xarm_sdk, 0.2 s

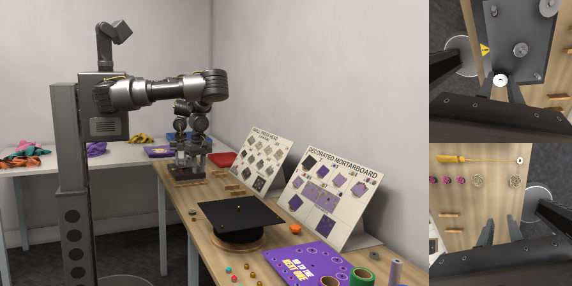R 418 -168 167, 0 0 -100, -95 -31 0, 29. L 388 126 112, 0 0 -100, 97 -24 0, 28. Base. Camera 131 -1496 611, 25 94 -23, 97 -26 1
right.set_servo_cartesian([417.6, -168.3, 166.8, -179.9, 0.1, -71.7])
right.set_gripper_position(220)
left.set_servo_cartesian([388.0, 126.2, 111.8, 179.7, 0.1, 76.4])
left.set_gripper_position(220)
base.move(0.0, 0.0, 0.0)

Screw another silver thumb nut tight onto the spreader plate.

right.set_servo_cartesian([417.2, -168.5, 167.1, -179.9, 0.1, -71.7])
left.set_servo_cartesian([387.0, 126.0, 111.7, 179.7, 0.1, 46.4])
left.set_gripper_position(4)
